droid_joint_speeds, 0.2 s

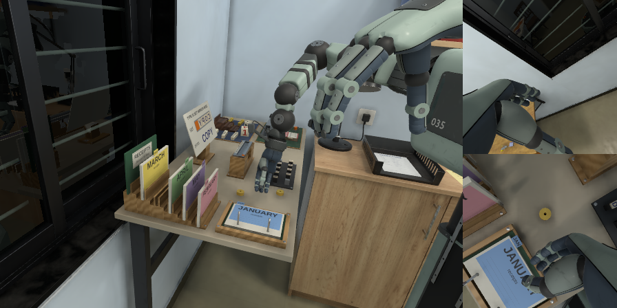R joints 102 63 52 117 44 9 62, 435 -234 900, 31 74 -59, -4 -61 -79, 18, tips 13 24 105, 18 55 106, 3 55 105, -10 55 102. L joints 154 45 55 108 70 -14 -30, 492 241 1245, 0 0 -100, -100 0 0, 81, tips 13 10 103, 18 -89 104, 3 -89 105, -11 -90 102. Torso joints 805. Base. Camera 661 472 1315, -17 -90 -40, -98 15 8

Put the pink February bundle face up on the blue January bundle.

[0.30, -0.27, 0.05, 0.01, 0.45, 0.09, -0.20, 0.78, 0.000, 0.000, 0.000, 0.000, 0.000, 0.000, 0.000, 0.000, 0.000, 0.000, 0.000, 0.000, 0.01, 0.00, 0.00, 0.00, 0.01, -0.01, 0.00, 0.00, 0.000, 0.000, 0.000, 0.000, 0.000, 0.000, 0.000, 0.000, 0.000, 0.000, 0.000, 0.000, -0.003, 0.000, 0.000, 0.00]
